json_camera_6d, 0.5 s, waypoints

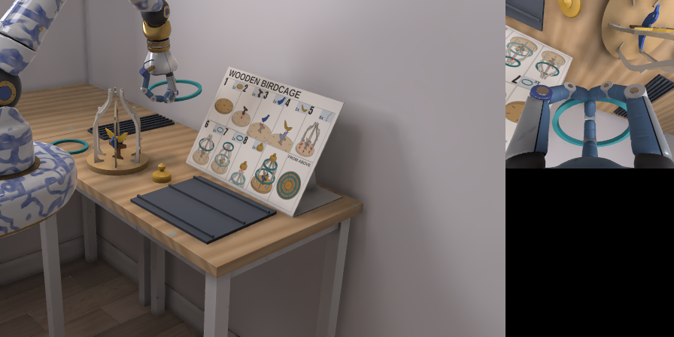R -244 -185 1704, 3 88 48, -65 -35 68, 6, tips 0 -11 131, 8 1 130, -12 8 133. Base. Camera 1478, 6 -92 -38
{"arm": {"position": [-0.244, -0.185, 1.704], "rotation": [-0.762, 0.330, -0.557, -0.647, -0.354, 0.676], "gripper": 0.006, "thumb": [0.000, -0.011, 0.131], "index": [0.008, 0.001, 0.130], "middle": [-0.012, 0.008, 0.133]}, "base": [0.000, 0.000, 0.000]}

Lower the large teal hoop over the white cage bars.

{"arm": {"position": [-0.313, -0.205, 1.583], "rotation": [-0.836, 0.387, -0.389, -0.536, -0.424, 0.730], "gripper": 0.000, "thumb": [0.000, -0.006, 0.128], "index": [0.003, 0.003, 0.128], "middle": [-0.002, 0.000, 0.125]}, "base": [0.000, 0.000, 0.000]}
